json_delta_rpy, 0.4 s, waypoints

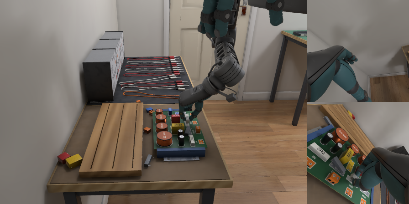R 261 -150 55, -7 -27 -96, 91 -42 5, 0, tips 15 36 124, 16 58 125, 6 44 64, -10 42 56. L 449 242 459, 0 0 -100, -100 0 0, 96, tips 15 12 123, 21 -106 124, 4 -106 125, -13 -107 122. Base. Camera 702 497 514, -38 -81 -45, -90 43 -1

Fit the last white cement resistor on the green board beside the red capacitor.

{"right": {"position": {"x": 0.1, "y": 0.3, "z": -4.7}, "rotation": {"roll": 0.0, "pitch": 0.0, "yaw": 0.5}, "thumb": {"thumb_x": 1.6, "thumb_y": 12.1, "thumb_z": -4.1}, "index": {"index_x": 1.8, "index_y": -12.9, "index_z": -4.6}, "middle": {"middle_x": -0.1, "middle_y": 0.0, "middle_z": -0.2}, "ring": {"ring_x": 0.0, "ring_y": 0.0, "ring_z": -0.1}}, "left": {"position": {"x": 0.0, "y": 0.0, "z": 0.1}}, "base": {"forward": 0.1, "left": 0.1, "turn_left": 0.0}}
